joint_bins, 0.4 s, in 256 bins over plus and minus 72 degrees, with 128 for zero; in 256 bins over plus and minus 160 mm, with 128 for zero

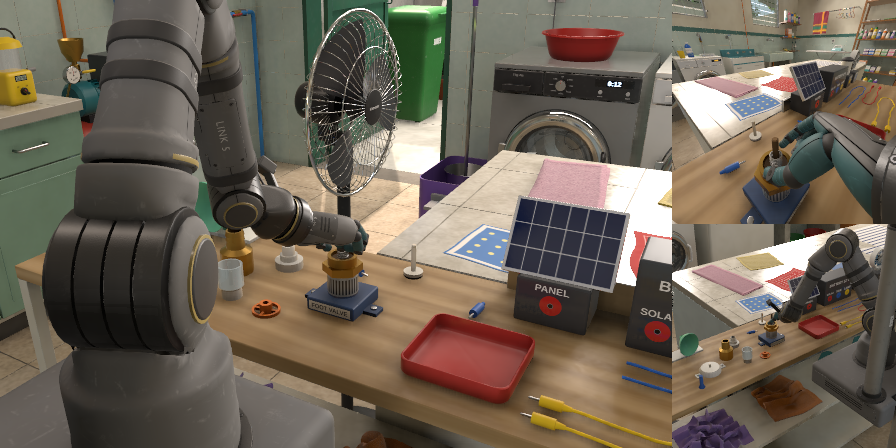R joints -25 27 1 128 71 -43 29, 508 91 98, 65 26 -72, 37 -93 0, 20, tips 13 17 104, 13 62 105, 6 37 62. Torso joints 575. Base. Camera -226 -348 494, 79 48 -39, 51 -86 -2

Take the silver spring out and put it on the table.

128 128 128 128 128 128 128 42 128 132 128 128 125 128 128 128 128 128 128 128 128
